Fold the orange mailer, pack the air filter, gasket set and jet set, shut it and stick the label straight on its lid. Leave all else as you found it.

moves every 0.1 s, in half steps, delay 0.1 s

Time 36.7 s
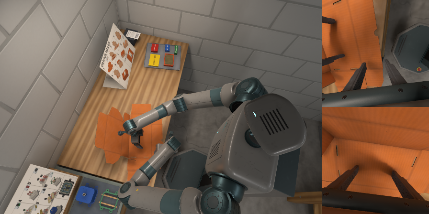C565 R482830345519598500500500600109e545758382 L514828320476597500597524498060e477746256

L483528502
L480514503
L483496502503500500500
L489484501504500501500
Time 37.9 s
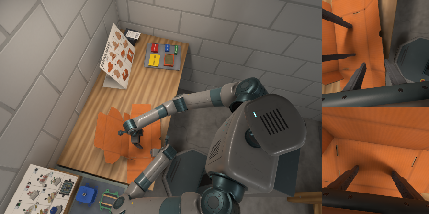C565 R482830345519598500501500600109e545758382 L507819320477595523597522504049e473741241

L428460485538500499500
L423476486538500499497
L417498489532500502500
L419516490525498504500e510474419
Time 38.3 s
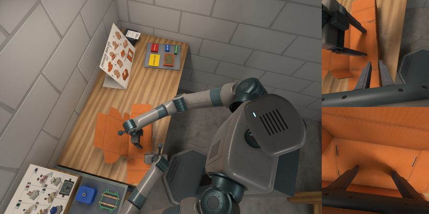C565 R482830345519598500501500600109e546758382 L496814318478588542598520509025e471734221

L423534491518496506500
L438542492511496506500
L469526494505498504500
L502500497498502499500
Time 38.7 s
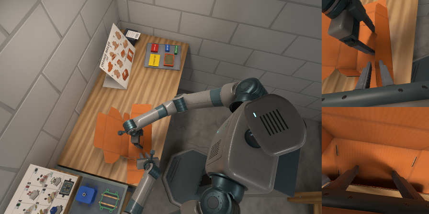C565 R482830345519598500501500600109e546758382 L485818317476583551597521512025e473731210

L537476498488504493500
L566462496480508487497
L591460490471510482500e464476563
L601468477465508480491e465482572
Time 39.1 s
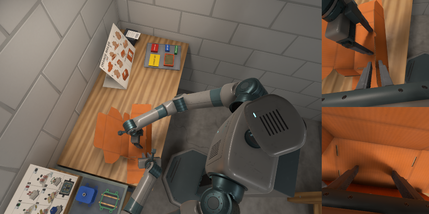C565 R482830345519598500501500600109e546758382 L491815316481587546598517508022e472730211

L603482461466504482500e479496560
L602494447472496484487e499516537
L594504441480490487500
L582516440487484490500
